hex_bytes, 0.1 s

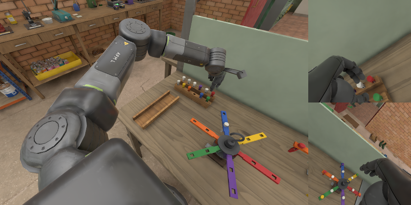R 494 79 11, 0 100 0, 71 0 71, 96, tips 15 -12 123, 21 106 124, 4 106 125, -13 107 122, -28 104 102. L 307 447 492, 1 100 0, -68 1 -74, 27, tips 15 -26 124, 24 -68 125, 7 -68 126, -10 -41 66, -22 -39 59. Base. Head 45 48. Camera 589, -1 75 66, 100 2 0

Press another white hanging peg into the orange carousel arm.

8008008008008008000008008008008008008008008008008008008008008008007737478607EA7E671AB7E800800800800800800800800800800800800800800800800800800800800
